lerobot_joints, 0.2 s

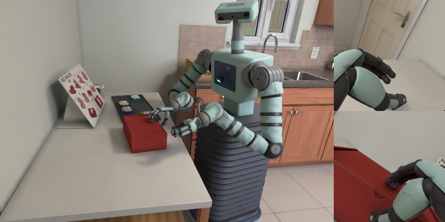R joints 37 26 -59 120 2 -93 109, 469 -5 874, 52 25 -82, 85 -6 52, 49, tips 12 9 104, 18 70 105, 3 72 105. L joints 7 25 -21 136 -3 -83 148, 479 215 940, 84 -41 -36, -44 -90 0, 30, tips 13 -18 104, 17 -61 105, 4 -60 106. Torso joints 228. Base. Camera 860 998 1359, -38 -85 -36, -92 39 5
{"right_j1.pos": 37.2, "right_j2.pos": 26.1, "right_j3.pos": -58.8, "right_j4.pos": 119.9, "right_j5.pos": 2.3, "right_j6.pos": -92.6, "right_j7.pos": 109.4, "right_grip.pos": 61, "right_thumb_x.pos": 12.4, "right_thumb_y.pos": 8.9, "right_thumb_z.pos": 104.5, "right_index_x.pos": 18.0, "right_index_y.pos": 70.1, "right_index_z.pos": 105.1, "right_middle_x.pos": 3.2, "right_middle_y.pos": 71.9, "right_middle_z.pos": 105.1, "left_j1.pos": 7.2, "left_j2.pos": 25.5, "left_j3.pos": -20.8, "left_j4.pos": 135.6, "left_j5.pos": -3.5, "left_j6.pos": -83.3, "left_j7.pos": 147.7, "left_grip.pos": 37, "left_thumb_x.pos": 12.7, "left_thumb_y.pos": -18.2, "left_thumb_z.pos": 104.5, "left_index_x.pos": 17.5, "left_index_y.pos": -60.8, "left_index_z.pos": 105.3, "left_middle_x.pos": 3.7, "left_middle_y.pos": -60.3, "left_middle_z.pos": 105.6, "t1.pos": 228.2, "forward.pos": 0.0, "left.pos": 0.0, "turn_left.pos": 0.0}

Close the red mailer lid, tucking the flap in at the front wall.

{"right_j1.pos": 37.5, "right_j2.pos": 24.5, "right_j3.pos": -55.8, "right_j4.pos": 122.5, "right_j5.pos": 5.4, "right_j6.pos": -97.1, "right_j7.pos": 106.7, "right_grip.pos": 54, "right_thumb_x.pos": 12.2, "right_thumb_y.pos": 8.7, "right_thumb_z.pos": 104.5, "right_index_x.pos": 18.0, "right_index_y.pos": 70.4, "right_index_z.pos": 105.1, "right_middle_x.pos": 2.7, "right_middle_y.pos": 59.8, "right_middle_z.pos": 103.3, "left_j1.pos": 7.2, "left_j2.pos": 25.5, "left_j3.pos": -20.8, "left_j4.pos": 135.7, "left_j5.pos": -3.4, "left_j6.pos": -83.3, "left_j7.pos": 147.7, "left_grip.pos": 37, "left_thumb_x.pos": 12.8, "left_thumb_y.pos": -18.0, "left_thumb_z.pos": 104.5, "left_index_x.pos": 17.4, "left_index_y.pos": -60.7, "left_index_z.pos": 105.8, "left_middle_x.pos": 3.7, "left_middle_y.pos": -60.4, "left_middle_z.pos": 105.6, "t1.pos": 228.0, "forward.pos": 0.0, "left.pos": -0.1, "turn_left.pos": 0.0}
